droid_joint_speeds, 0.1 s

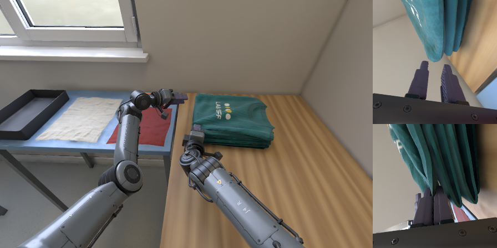R joints 87 -21 -112 49 -8 -39 32, 673 313 71, 86 47 -20, -24 1 -97, 7. L joints 61 13 54 48 -61 -57 46, 777 460 107, 88 -37 -30, -3 59 -81, 24. Torso joints 208. Base. Head 36 41. Camera 229 49 549, 61 44 -66, 58 -81 0

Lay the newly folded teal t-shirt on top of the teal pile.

[0.02, 0.03, 0.01, 0.06, -0.01, -0.02, 0.00, 0.82, 0.00, 0.00, 0.00, -0.01, 0.01, 0.00, -0.01, 0.74, 0.000, 0.000, 0.000, 0.00, 0.00, 0.00]
